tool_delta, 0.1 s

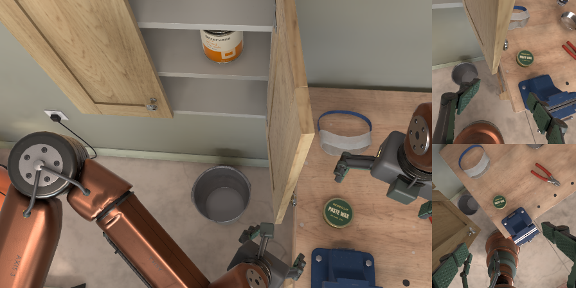R 238 695 183, 0 100 0, 89 0 -46, 138. L 61 877 119, 30 87 39, 81 -2 -58, 97. Camera 1101, -8 92 38, 100 8 0

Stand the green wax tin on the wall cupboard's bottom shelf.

R500500500500500500500 L495552537498511503500
